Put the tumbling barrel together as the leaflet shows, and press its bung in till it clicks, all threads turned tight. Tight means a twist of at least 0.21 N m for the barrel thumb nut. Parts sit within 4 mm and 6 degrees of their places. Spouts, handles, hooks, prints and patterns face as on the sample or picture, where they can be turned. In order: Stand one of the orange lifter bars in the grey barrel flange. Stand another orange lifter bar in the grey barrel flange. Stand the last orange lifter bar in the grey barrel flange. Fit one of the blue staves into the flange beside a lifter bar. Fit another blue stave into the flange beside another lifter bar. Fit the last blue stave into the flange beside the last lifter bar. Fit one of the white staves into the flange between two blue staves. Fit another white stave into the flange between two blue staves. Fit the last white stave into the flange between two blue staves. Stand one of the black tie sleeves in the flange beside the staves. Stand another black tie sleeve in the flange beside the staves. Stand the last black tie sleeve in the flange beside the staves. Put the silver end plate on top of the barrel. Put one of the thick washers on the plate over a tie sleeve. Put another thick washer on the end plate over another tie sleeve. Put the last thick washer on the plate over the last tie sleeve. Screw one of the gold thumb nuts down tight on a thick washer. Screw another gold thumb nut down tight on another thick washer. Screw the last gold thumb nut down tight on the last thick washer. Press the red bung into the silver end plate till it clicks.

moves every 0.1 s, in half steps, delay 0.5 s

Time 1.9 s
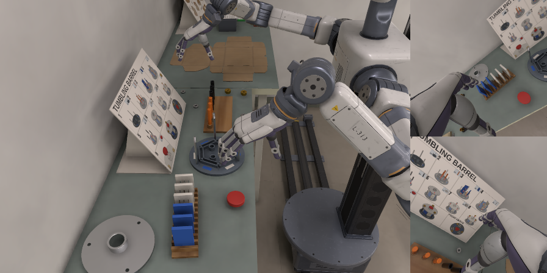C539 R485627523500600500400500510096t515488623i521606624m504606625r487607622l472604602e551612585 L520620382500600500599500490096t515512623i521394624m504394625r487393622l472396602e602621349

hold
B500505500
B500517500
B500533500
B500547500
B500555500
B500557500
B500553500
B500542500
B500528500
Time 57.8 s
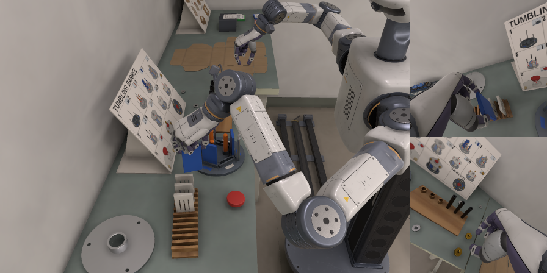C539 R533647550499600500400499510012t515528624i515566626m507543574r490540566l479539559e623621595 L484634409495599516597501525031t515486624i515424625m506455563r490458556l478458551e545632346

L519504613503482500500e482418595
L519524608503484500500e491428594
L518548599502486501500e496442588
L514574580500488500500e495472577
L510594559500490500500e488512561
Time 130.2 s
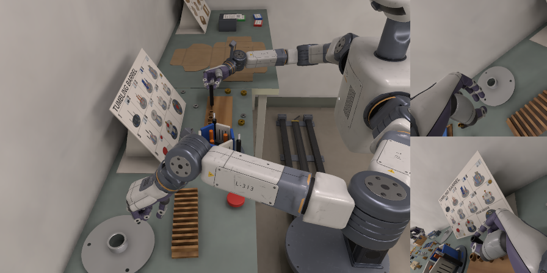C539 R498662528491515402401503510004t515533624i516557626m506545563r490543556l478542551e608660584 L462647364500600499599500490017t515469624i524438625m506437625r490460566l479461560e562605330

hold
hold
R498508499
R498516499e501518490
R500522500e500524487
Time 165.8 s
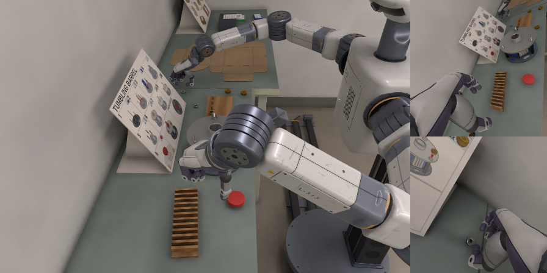C539 R466682567497600501403497523019t517523606i517570608m506544574r490540566l478539560e571622578 L497620361501600500564500423063t515492624i523414626m506415626r490459566l478461559e580607320

R500516500i501495500
Rt500502500i500495500
R500502500t500501500i500495500
Rt499497500i500495500
Rt499499500i500499500
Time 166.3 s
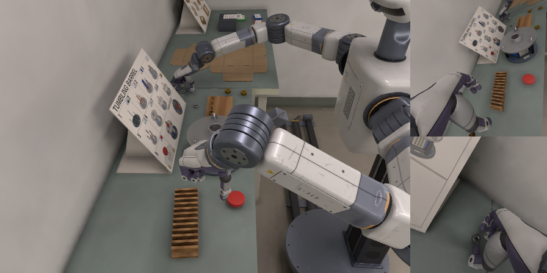C539 R465690567497600501403497523018t517524606i517570608m506544574r490540566l478539560e571626577 L497620361501600500564500423063t515492624i523414626m506415626r490459566l478461559e580607320

Rt500502499i500498498m500500498r500500498l501500498
Rt500504499m500500497r500500497
Rt501505499i501497499m500500497l501500497
Ri501496499m500500497r500500497
R500500500m500500497r500500497l500500498
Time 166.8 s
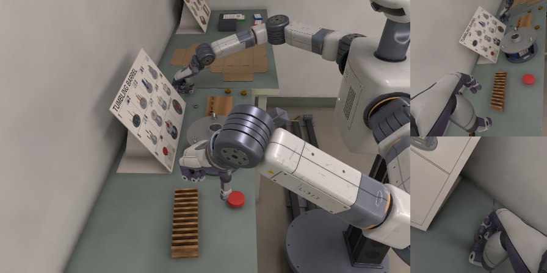C539 R465692567497600501403497523010t517528606i518562608m506544574r490540566l478539560e570626577 L497620361501600500564500423063t515492624i523414626m506415626r490459566l478461559e580606320

R500492500m500500497l500500498
R500482500m500500497r500500497l500500498
R498460499
R500440494m500500497r500501498l501501498
R503416479
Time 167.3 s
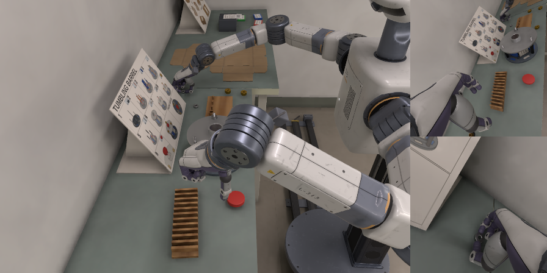C539 R466692567497600501403497523009t518530606i518562608m507544571r490540563l479539557e570626577 L497620361501600500564500423063t515492624i523414626m506415626r490459566l478461559e580607320

R507400461
R510402435m500501499r500501499l500501499
R513418417e494454492
R514440397e480462483
R515456387r499501499l500500499
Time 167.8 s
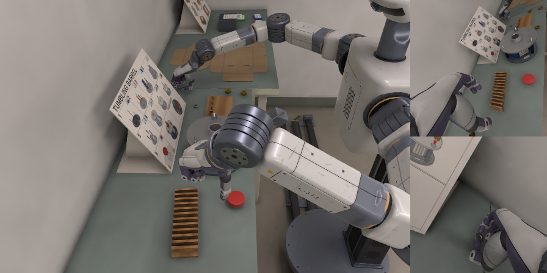C539 R466683567497600501403497523008t518530606i518563608m507544566r490540559l479540554e571622578 L497620361501600500564500423063t515492624i523414626m506415626r490459566l478461559e580607320

R517476378
R517488378
R518492376
R517492378
R517492378
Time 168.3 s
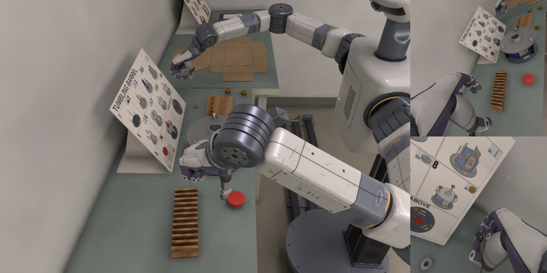C539 R468664551497600501403497523009t518530606i518563608m507545564r490541558l479541553e571614577 L497619361501600500564500423063t515492624i523414626m506415626r490459566l478461559e580606320

R518494376
R518494376e454484440
R518494376e453480431
R518494376500498497500
R518494376
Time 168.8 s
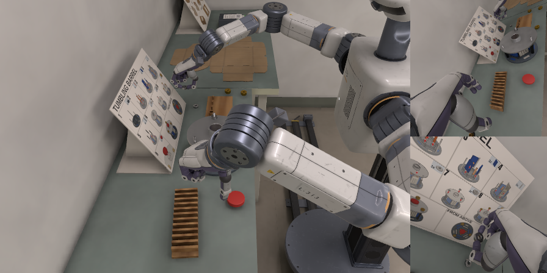C539 R473660518497600501403497523009t518530606i518563608m507545564r490542557l478541552e560610566 L497620361501600500564499423063t515492624i523414626m506415626r490459566l478461559e580606320

R517492378
R517494378
R517494378
R517494381
R515494392
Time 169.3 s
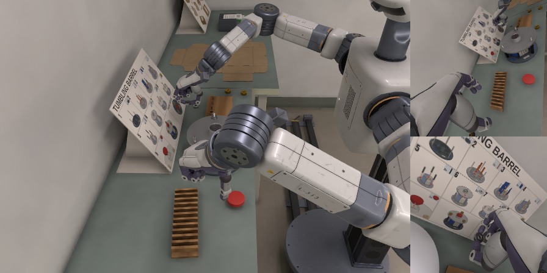C539 R478659488498600501403498522009t518530606i518563608m507545564r490542557l478541552e549606549 L497620361501600500564499423063t515492624i523414626m506415626r490459566l478461559e580606320

R514496409
R509502440499500502500
R504508467
R502508488
hold
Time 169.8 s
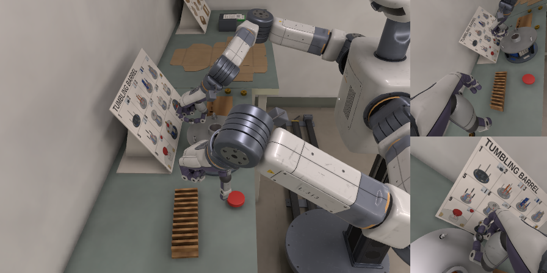C539 R482657461498600501403498522009t518530606i518563608m507545564r490542557l478541552e542605531 L497620361501600500564499423063t515492624i523414626m506415626r490459566l478461559e580606320

R500500500
hold
hold
R500508500
R499518502
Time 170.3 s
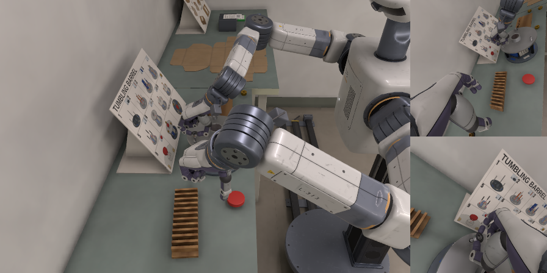C539 R484658447498600500403497522009t518530606i518563608m507545564r490542557l478541552e539605519 L497620361501600500564500423063t515492624i523414626m506415626r490459566l478461559e580606320

R498524499
R498524499
R500524500
R502520501
R500512500
R500504500
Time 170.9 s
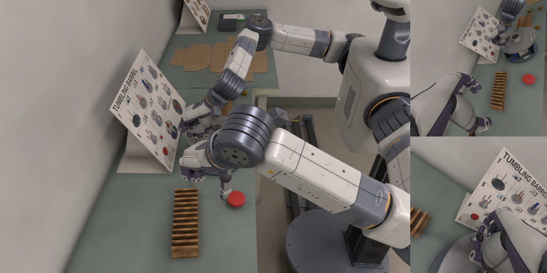C539 R484660447497600500403497522009t518530606i518563608m507545564r490542557l478541552e539606519 L497620361501600500564500423063t515492624i523414626m506415626r490459566l478461559e580606320

hold
hold
Rt500501500i500497499
Rt500499500i500499500
Rt500498500i500502500
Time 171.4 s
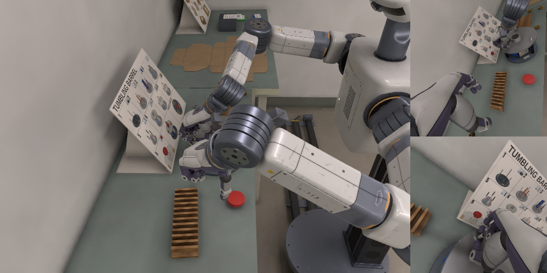C539 R484665446497600500403497522009t518530606i518563608m507545564r490542557l478541552e539608519 L497620361501600500564500423063t515492624i523414626m506415626r490459566l478461559e580606320

Rt500496500i500504500
Rt500496501i500504500
Rt500498500i500504500m500500501r500500501l500500501
Rt499500499i499502499m500499505r500499504l500499504
Rt499500499m500499507
R500490500t499498500i499502500m500499507l500499502
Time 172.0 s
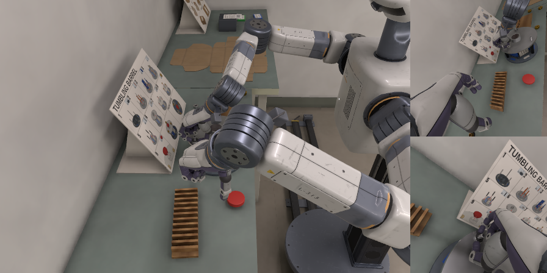C539 R484664446497600500403497522012t518528607i518565608m507545564r490542557l478541552e539608519 L497620361501600500564500423063t515492624i523414626m506415626r490459566l478461559e580606320

R500470500m500500505r500500502l500500502
R499454517500506500500i500502500r500500502
R500450547500514500500
R499466581500524500500m500500501r500500502l501500502
R499488607500530500500r500500502
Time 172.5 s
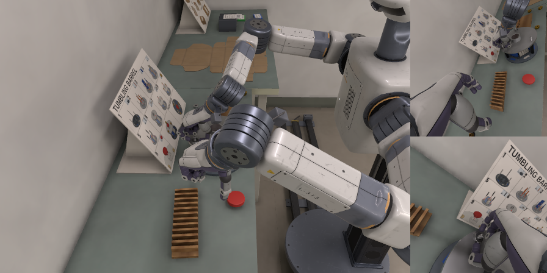C539 R484664446497600500403497522016t517526606i517568608m507544571r490541561l478540556e539608519 L497620361501600500564500423063t515492624i523414626m506415626r490459566l478461559e580606320

R497510621501536498500t500499500r500500502
R496520622501536498500r500500502l500499501
R497526621501536498500
R497528621500536500500r500499501
R497530621500536500500
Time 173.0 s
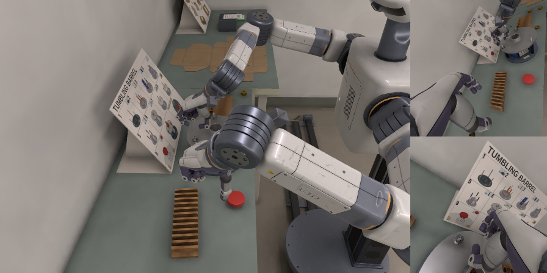C539 R484655460497600501407497536018t517524607i517570608m507544574r490541564l478540558e541603528 L497620361500600500564500423063t515492624i523414626m506415626r490459566l478461559e580606320

R498530619500536500500
R498530619501536498500
R497530621501536498500
R495534620500534500500
R497540618502534501500
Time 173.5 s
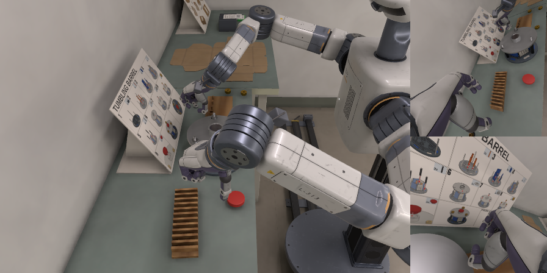C539 R483660487498600501420497560019t517523607i517570608m507544574r490540566l478539559e545605542 L497620361501600500564500423063t515492624i523414626m506415626r490459566l478461559e580606320

R498548611502532501500
R499550597502530501500
R499554572501522498500
R500552547501514498500
R499540520500506500500
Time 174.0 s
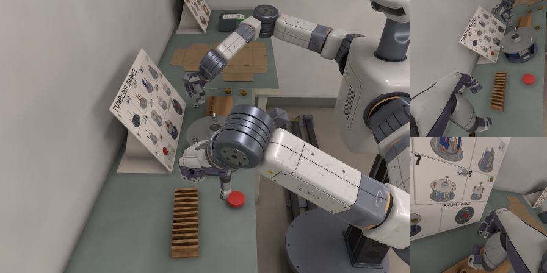C539 R482670520499600502444498583019t517523607i517570608m507544574r490540566l478539559e553610558 L497620361501600500564500423063t515492624i523414626m506415626r490459566l478461559e580606320

R499520507
hold
hold
hold
R500518500
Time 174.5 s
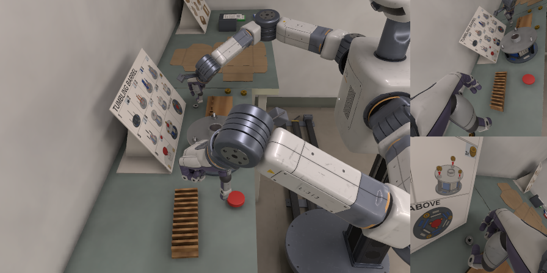C539 R482682536499600502459497591019t517523607i517570608m507544574r490540566l478539559e556616563 L497620361501600500564500423063t515492624i523414626m506415626r490459566l478461559e580606320

R499536502
R500544503
R499536502t500505500i500495500
R500526500
R498518499i500495500
R500510500t500503500i501495500
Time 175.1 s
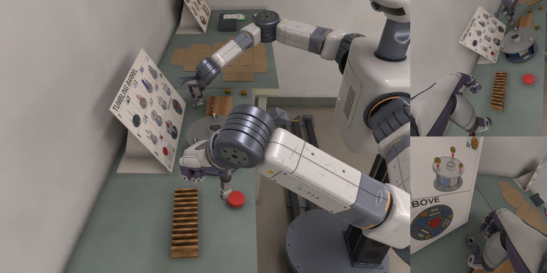C539 R482684536499600502459497591019t517523607i517570608m507544574r490540566l478539559e556617563 L497620361501600500564500423063t515492624i523414626m506415626r490459566l478461559e580606320

Ri501495500
Rt500502500i500495500
R500502500t500498499i500499499
Rt500501498i500498498m500500499r500500499l501500499
Rt500502498i501497498m500500497r500500497l501501497
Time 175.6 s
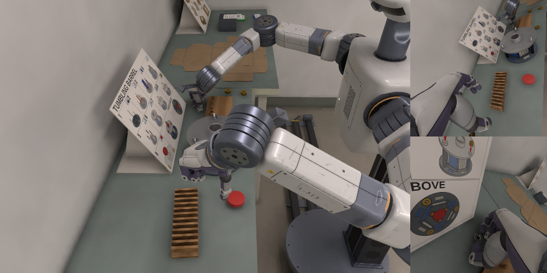C539 R481692536499600502459497591011t517528607i518565608m507544574r490540566l478539559e555621562 L497620361501600500564500423063t515492624i523414626m506415626r490459566l478461559e580606320

Rt500504499
Rm500500497r500500497
Ri500496499m500500497r500500497l500500498
R500496500m500500497l500500498
R500488500m500500497r500500497l500501498
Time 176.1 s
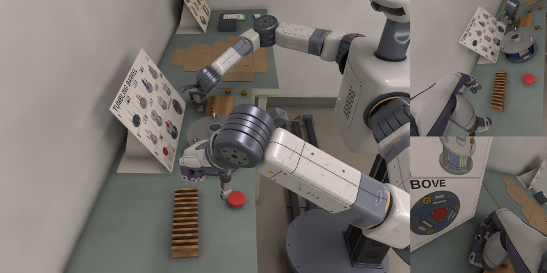C539 R481692536499600502459497591009t517529605i518562607m507544573r490540565l479539558e555621562 L497620361501600500564500423063t515492624i523414626m506415626r490459566l478461559e580606320

R500476500
R501462498m500500497r500501498l500501498
R505442488
R511420472
R520414452m500501499r500501499
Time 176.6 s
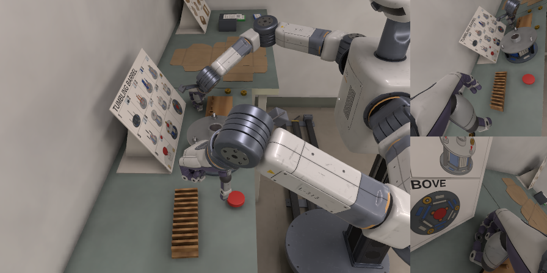C539 R481692536499600502459497591008t517530606i518562608m507544569r490540561l478540555e555621562 L497620361501600500564500423063t515492624i523414626m506415626r490459566l478461559e580606320

R529418432
R536434415
R539448405e477462459
R541462399e476440445
R543470397e478420434
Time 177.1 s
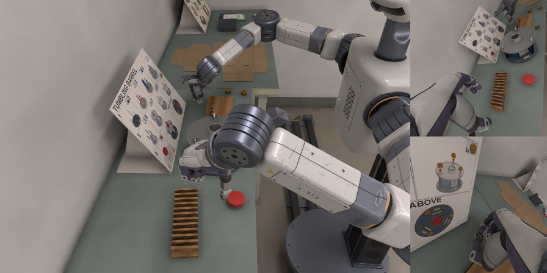C539 R483678533499600502459497591008t517530606i518562608m507544565r490541559l478541553e556616563 L497620361501600500564500423063t515492624i523414626m506415626r490459566l478461559e580606320

R546476397e481416423
R546478397e483426418
R545478394e487434413
R544478396e487452413
R543480397
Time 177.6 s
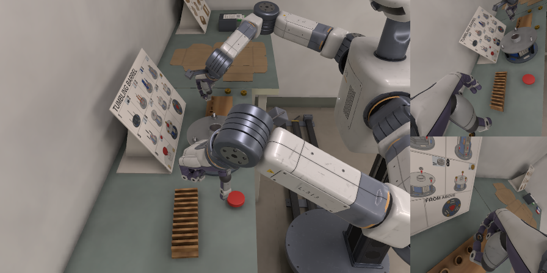C539 R493664509498600503459497591009t517530606i518562608m507545565r490541558l478541553e551601551 L497620361501600500564499423063t515492624i523414626m506415626r490459566l478461559e580606320

R544480399
R546480397
R544480396e496480410
R544482396e498484409
R543484397e489512417
